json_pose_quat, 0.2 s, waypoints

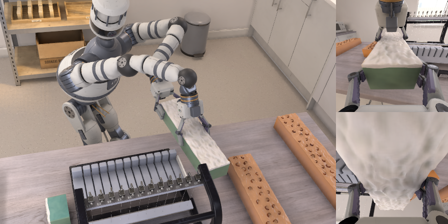R 631 -263 131, 36 -26 -90, 58 81 0, 93. L 498 -168 130, 80 -57 -21, -58 -81 0, 93. Camera 940 -1183 1122, -31 67 -67, 87 48 8
{"right": {"position": [0.631, -0.263, 0.131], "rotation": [0.216, 0.298, 0.927, -0.070], "gripper": 0.093}, "left": {"position": [0.498, -0.168, 0.130], "rotation": [0.191, 0.741, -0.238, 0.599], "gripper": 0.093}}

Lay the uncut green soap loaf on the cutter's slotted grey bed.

{"right": {"position": [0.606, -0.281, 0.174], "rotation": [0.215, 0.303, 0.926, -0.073], "gripper": 0.083}, "left": {"position": [0.475, -0.185, 0.169], "rotation": [0.197, 0.739, -0.243, 0.596], "gripper": 0.083}}
